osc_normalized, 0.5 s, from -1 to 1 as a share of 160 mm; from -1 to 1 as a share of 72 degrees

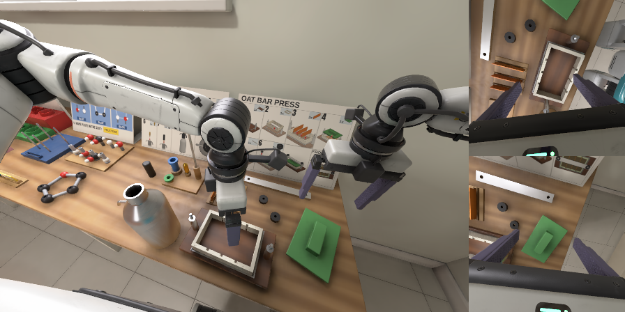R 421 -180 146, 0 0 -100, 0 -100 0, 128. L 336 67 125, 1 0 -100, -95 -31 0, 123. Base. Head 12 43. Camera 151 17 502, 72 15 -68, 21 -98 0

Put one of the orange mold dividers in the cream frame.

[0.000, 0.000, 0.000, 0.000, 0.000, 0.000, -1.00, 0.579, -0.001, -0.039, 0.001, 0.006, 0.592, 0.33, 0.000, 0.000, 0.000, 0.000, 0.000]
